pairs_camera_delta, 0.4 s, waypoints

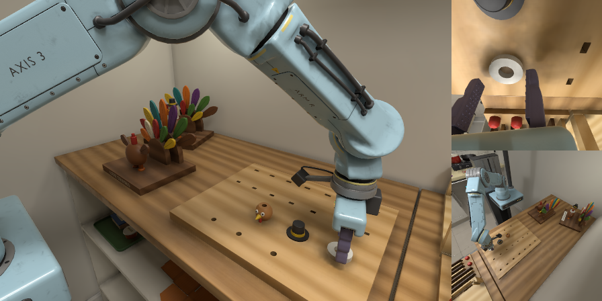R 216 150 448, 2 93 37, 45 -34 83, 56. Base. Camera 363, -1 -93 -38

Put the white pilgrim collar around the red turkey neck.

position x=-3 y=+14 z=+3 | base forward=+0 left=+0 turn_left=+0.0
